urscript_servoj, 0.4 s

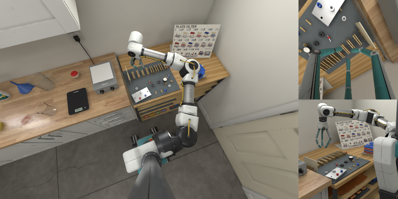R joints 100 35 -85 93 91 -96 38, 666 -160 182, 10 0 -99, 94 32 9, 38, tips 0 -29 200, 15 9 200, -25 15 199. Torso joints 335. Base. Camera 72 -29 974, 33 -13 -93, -36 -93 0
servoj([1.7457, 0.6158, -1.4785, 1.6145, 1.5895, -1.6815, 0.6716])
rq_move(200)
set_thumb([0.000, -0.029, 0.200])
set_index([0.015, 0.009, 0.200])
set_middle([-0.025, 0.015, 0.199])
set_torso([0.335])
set_base([0.000, 0.000, 0.0000])

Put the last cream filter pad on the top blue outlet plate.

servoj([1.7177, 0.2918, -1.4802, 1.2431, 1.6033, -1.7217, 0.4497])
rq_move(199)
set_thumb([0.000, -0.030, 0.199])
set_base([0.000, 0.000, -0.0001])
